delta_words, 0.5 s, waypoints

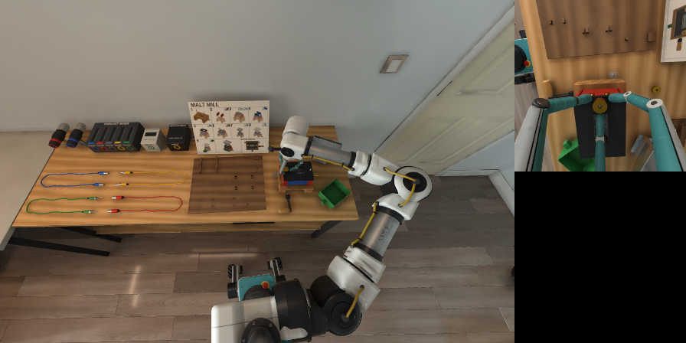R 135 828 453, 0 100 1, 53 -1 85, 36, tips 0 -24 199, 21 12 200, -21 12 200. Base. Camera 979, 0 88 47, 100 0 0

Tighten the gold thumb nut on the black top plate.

R down 1 ccw 74 close 1t500501500i500500500m501499500 B500500500
